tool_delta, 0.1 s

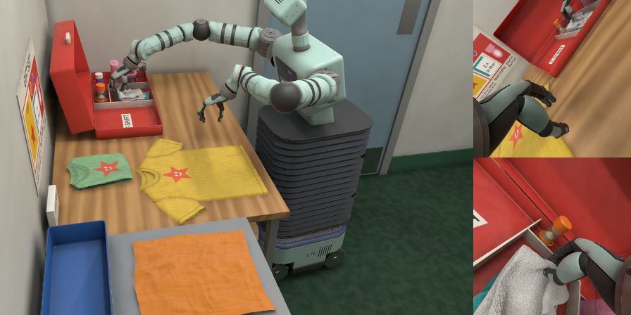R -434 851 1762, 0 100 0, -96 0 -27, 0, tips 13 35 102, 18 48 104, 3 49 104. L -34 800 1480, 0 100 0, 100 -1 7, 45, tips 12 -11 104, 18 -68 105, 3 -68 105. Base. Camera 1671, 4 55 84, 100 -7 0

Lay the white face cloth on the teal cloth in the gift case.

R500500500500500500512t500491502i500505501m500504501 L500500500500500500501t500499500i500500500m500500500 B500500500
